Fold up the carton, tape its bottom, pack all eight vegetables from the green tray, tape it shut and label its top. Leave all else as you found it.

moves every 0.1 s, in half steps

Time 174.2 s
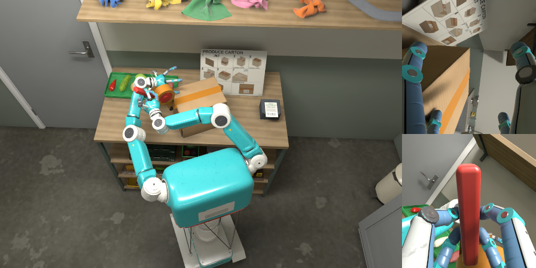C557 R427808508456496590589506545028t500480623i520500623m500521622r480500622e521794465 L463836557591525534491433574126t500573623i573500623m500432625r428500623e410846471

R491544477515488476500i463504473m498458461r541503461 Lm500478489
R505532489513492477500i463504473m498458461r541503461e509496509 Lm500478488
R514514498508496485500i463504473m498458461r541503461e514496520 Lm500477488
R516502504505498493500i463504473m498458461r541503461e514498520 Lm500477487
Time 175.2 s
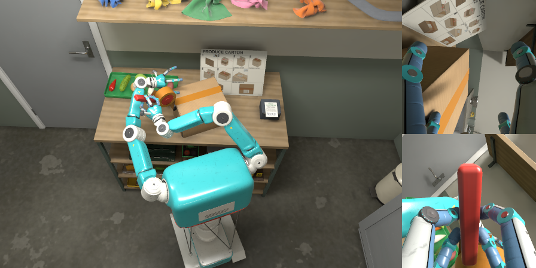C557 R428814506450495586586493550027t500480623i520500623m500521622r479500622e523794469 L463835557591524534490433574126t500573623i573500623m500430623r428500623e410846471

R511496505i462504472m498459461r541503461
R511496505i462504472m498459461r541503461
Rt499526483i462504471m498458460r541503461 L498518504m500475485
R505498507i462504471m498458460r541503461
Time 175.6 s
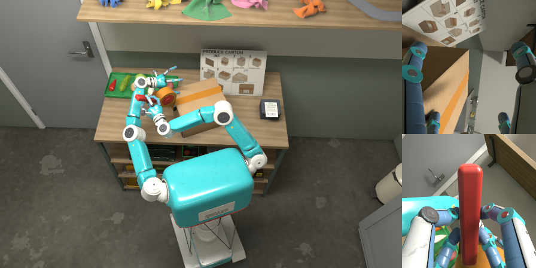C557 R429814506449495586586495551027t500480623i520500623m500521622r479500622e524794469 L464835557591525534490433574126t500573623i573500623m500428624r428500623e410846471

Ri462504472m498458461r541503461 Lm500475484
R506500505i462504471m498459461r541503461
R506510505i462504471m498459461r541503461
R505520507i462504471m498458460r541503461 Lm500475483
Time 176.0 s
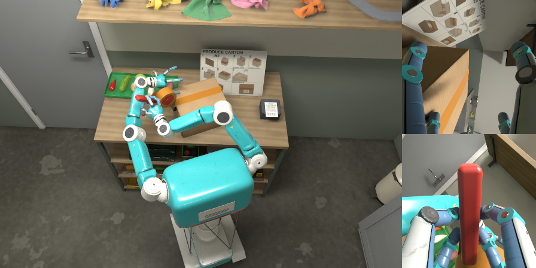C557 R429815506449494586586495551027t500480623i520500623m500521622r479500622e524794470 L464835557591525534490433574126t500573623i573500623m500428624r428500623e410846471

R507526507i462504471m498459461r541503461
R507530509i462504471m498458460r541503461
R507528507i462504471m498458459r541503461
R507528507i462504471m498459461r541503461 Lm500476482
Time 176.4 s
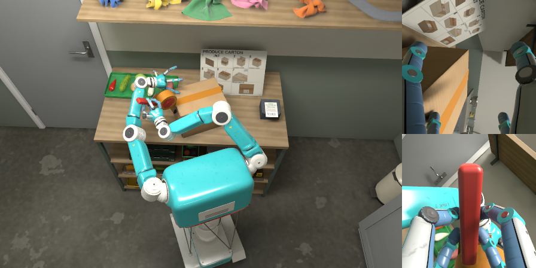C557 R429821506449495586586495551027t500480623i520500623m500520622r479500622e522795471 L464835557591524534490433574126t500573623i573500623m500427624r428500623e410846471

R507528507i462504471m498458460r541503461 Lm500476482
R507526509i462504471m498458460r541503461 Lm500478483
R507516507i462504471m498458460r541503461 Lm500480484
R507506507i462504471m498458461r541503461 Lm500482485
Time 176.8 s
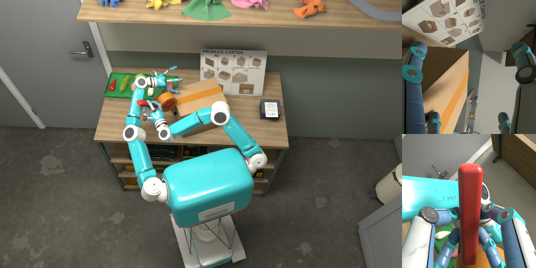C557 R430825506449495586586495551027t500480623i521500623m500520622r479500622e521797471 L464835557591524534490433574126t500573623i573500623m500427624r428500623e410846471

Ri462504471m498458459r541503461 Lm500484486
Ri462504471m498458460r541503461 Lm500485486
Ri462504471m498459461r541503461
Ri462504471m498459462r541503461 Lm500481490
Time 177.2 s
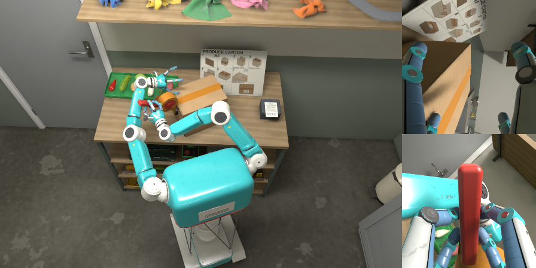C557 R430826507450495586586494550027t500480623i520500623m500520622r479500622e521797472 L464836558590525535490433574126t500573623i573500623m500431619r428500623e410846471

R502488502500502496500i462504471m498458461r541503462 Lm500480492
R501478506498504502500i462504471m498458460r541503461 Lm500479493
R507464513495506509500i462504470m498459461r541503461 Lm500479493
R516456520492508515500i462504471m498459462r541503461 Lm500478492
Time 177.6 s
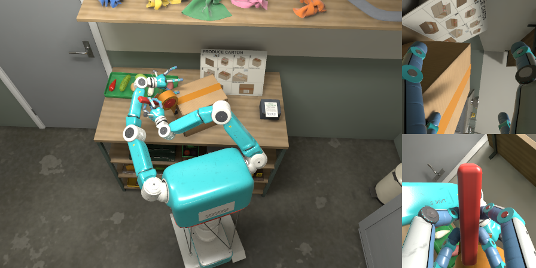C557 R431821509453496588588501547027t500480623i520500623m500521622r479500622e522796472 L464836558590525535490433573126t500573623i573500623m500431622r428500623e410846471

R529452527490510519500i462504471m498459462r541503461
R535450530487510523500i462504471m498459462r541503461 Lm500477489
R537454526487506525500i462504471m498459462r541503461 Lm500476488
R540462523489502523500i462504471m498459462r541503461
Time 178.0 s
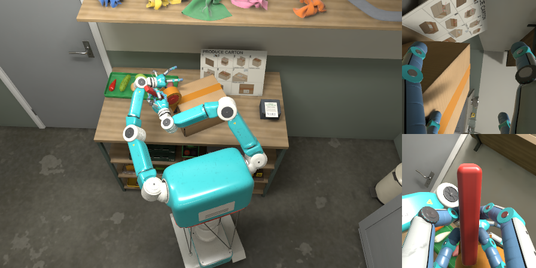C557 R439811515459497591589522541027t500480623i520500623m500521622r479500622e529794476 L464835558590525535490433573126t500573623i573500623m500431624r428500623e410846471

R538470518492500521500i462504470m498459462r541503461e539484514 Lm500475487
R532476516492500517500i462504470m498459462r541503461e533488512 Lm500475486
R519484510495500511500i462504471m498459463r541503462e521494508 Lm500475485
R507492505i462504471m498459463r541503462 Lm500474484
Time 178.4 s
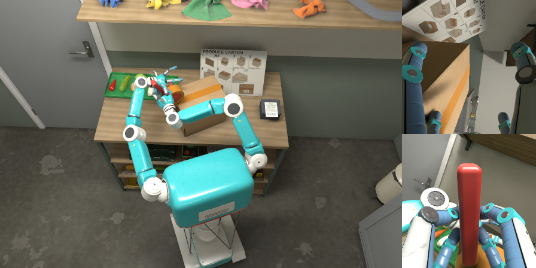C557 R445808518459497591585535539027t500480623i520500623m500521622r479500622e536791479 L464835558591525535490433574126t500573623i573500623m500429625r428500623e410846471

Ri462504471m498459463r541503462
Ri462504471m498459463r541503462 Lm500474483
Ri462504471m498459463r541503462
Ri462504471m498459463r541503462
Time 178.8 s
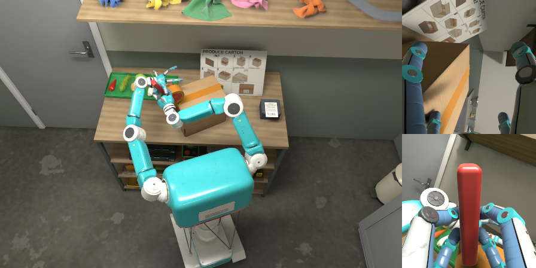C557 R445808518459497591585535539027t500480623i520500623m500521622r479500622e536791479 L464835558591525535490433574126t500573623i573500623m500429625r428500623e410846471

Ri462504471m498459463r541503462 Lm500473482
R498500502i462504471m498459463r541503462
Ri462504471m498459463r541503462 Lm500473481
Ri462504471m498459463r541503462 Lm500473481
